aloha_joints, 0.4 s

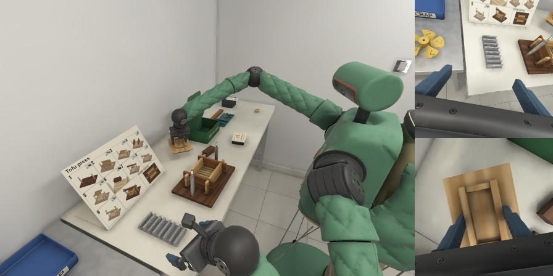R joints 110 10 -116 84 -89 77 110, 878 69 110, 29 -23 -93, -61 -79 1, 66. L joints -41 47 81 139 -87 84 3, 376 612 232, 73 -16 -66, -15 -99 8, 110. Torso joints 547. Base. Camera 139 871 753, 48 -72 -50, -83 -55 0
[-0.712, 0.821, 1.416, 2.434, -1.526, 1.473, 0.056, 1.00, 1.912, 0.179, -2.032, 1.469, -1.551, 1.340, 1.911, 0.60, 0.547, 0.000, 0.000, 0.000]

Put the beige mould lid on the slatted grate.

[-0.712, 0.821, 1.415, 2.434, -1.527, 1.473, 0.056, 1.00, 1.937, 0.231, -1.994, 1.593, -1.593, 1.272, 1.703, 0.51, 0.547, 0.000, 0.000, 0.000]
